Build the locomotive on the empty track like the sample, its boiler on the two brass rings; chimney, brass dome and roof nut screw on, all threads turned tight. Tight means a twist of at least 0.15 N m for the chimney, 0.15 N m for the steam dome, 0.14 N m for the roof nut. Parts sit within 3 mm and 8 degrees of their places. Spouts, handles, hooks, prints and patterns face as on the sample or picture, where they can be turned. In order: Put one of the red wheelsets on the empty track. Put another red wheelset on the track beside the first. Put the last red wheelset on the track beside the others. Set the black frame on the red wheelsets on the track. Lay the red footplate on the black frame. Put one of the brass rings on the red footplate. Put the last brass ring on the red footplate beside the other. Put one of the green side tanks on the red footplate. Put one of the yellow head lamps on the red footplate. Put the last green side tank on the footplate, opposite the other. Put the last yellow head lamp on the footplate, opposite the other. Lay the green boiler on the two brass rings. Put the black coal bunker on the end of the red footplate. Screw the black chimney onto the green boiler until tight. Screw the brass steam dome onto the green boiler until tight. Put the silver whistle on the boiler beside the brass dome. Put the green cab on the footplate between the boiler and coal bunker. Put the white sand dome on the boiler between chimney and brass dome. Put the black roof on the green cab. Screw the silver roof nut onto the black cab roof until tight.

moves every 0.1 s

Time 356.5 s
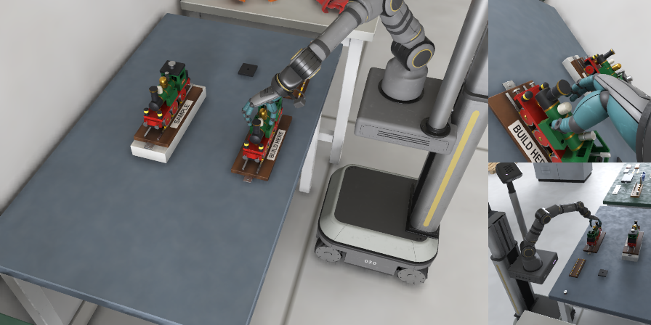C547 R509729504499600499400499507051t512508605i520571606m506573606e592668559

R500499501m500507500
Rt500495500
hold
R500493501
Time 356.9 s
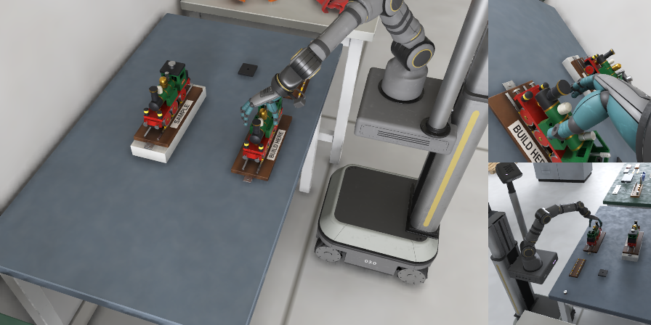C547 R509729504499600499400499507069t512499605i520580606m506580606e592668559

R500482501
R500469502
R500458503
R499455511500501500500
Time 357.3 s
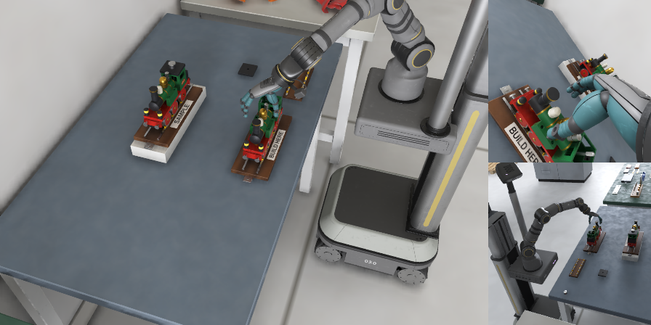C547 R509720504498600499400499507069t512498605i520580606m506580606e593667559

R498458524500502500500
R497471537500507500500
R496487544500513500500
R496502547500520500500
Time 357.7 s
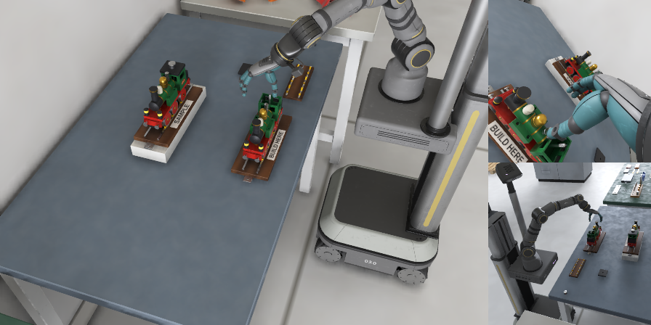C547 R508712515498600499401498516069t512498605i520580606m506580606e596664562

R497511545500523499500
R497514544500525499500
R497514543500525500500
R496514543501525500500
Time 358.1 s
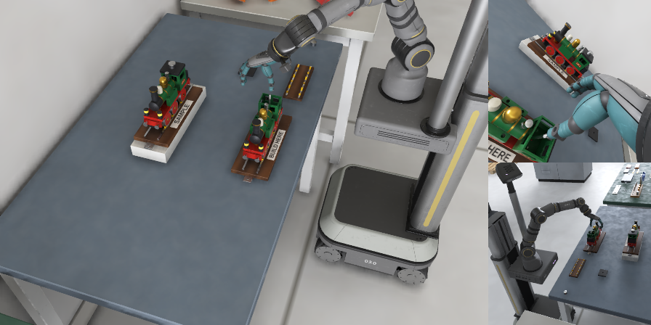C547 R507716528499600499409499541069t512498605i520580606m506580606e598663564

R497514543501525500500
R497515542500525499500
R497515542500526500500
R497515542500526500500
